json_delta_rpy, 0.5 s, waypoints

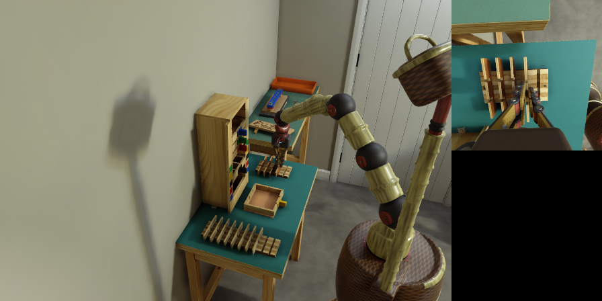R 686 -244 57, -1 1 -100, -96 -29 0, 5. Base. Camera -131 1192 1268, 53 -64 -56, -78 -62 -3

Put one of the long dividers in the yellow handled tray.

{"arm": {"position": {"x": -14.8, "y": 58.5, "z": 26.0}, "rotation": {"roll": -0.5, "pitch": -0.1, "yaw": 0.0}, "grip": 0.00}, "base": {"forward": -0.2, "left": 0.2, "turn_left": 0.0}}
